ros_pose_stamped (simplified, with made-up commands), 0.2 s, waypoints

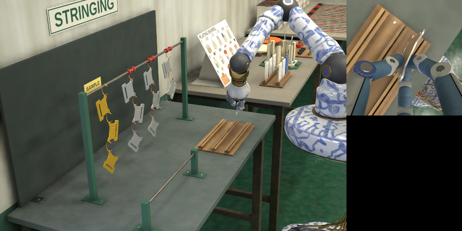R 441 -20 119, 15 -46 -88, -99 -14 -10, 0, tips 0 -8 147, 6 5 146, -6 5 146. Base. Camera -129 1777 855, 40 -83 -38, -91 -42 -4
pose: {position: {x: 0.4410, y: -0.0198, z: 0.1189}, orientation: {x: 0.724, y: -0.643, z: 0.215, w: 0.125}}
gripper: {position: 0.0000}
thumb: {thumb_x: 0.0000, thumb_y: -0.0084, thumb_z: 0.1470}
index: {index_x: 0.0056, index_y: 0.0047, index_z: 0.1464}
middle: {middle_x: -0.0058, middle_y: 0.0049, middle_z: 0.1463}
base: {forward: 0.0000, left: 0.0000, turn_left: 0.000}

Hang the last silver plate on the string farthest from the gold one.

pose: {position: {x: 0.4744, y: -0.0059, z: 0.1079}, orientation: {x: 0.771, y: -0.593, z: 0.234, w: 0.020}}
gripper: {position: 0.0024}
thumb: {thumb_x: -0.0010, thumb_y: 0.0066, thumb_z: 0.1390}
index: {index_x: -0.0093, index_y: -0.0056, index_z: 0.1360}
middle: {middle_x: 0.0091, middle_y: -0.0059, middle_z: 0.1356}
base: {forward: 0.0000, left: -0.0001, turn_left: 0.000}
